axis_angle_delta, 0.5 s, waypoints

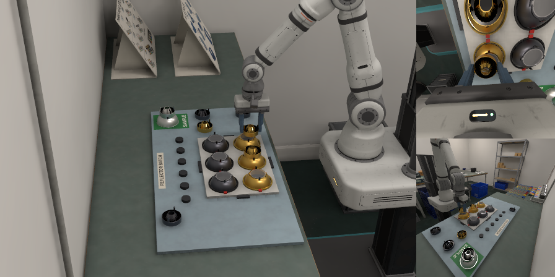R 419 -85 86, 0 0 -100, 100 -3 0, 51. Base. Camera 772 1612 1166, -10 -83 -54, -99 12 0

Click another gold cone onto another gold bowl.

position: 0.0 0.0 -0.2; rotation: 0.62 -0.64 -0.45 0.1; gripper: 4.4
base: 0.0 0.0 0.0
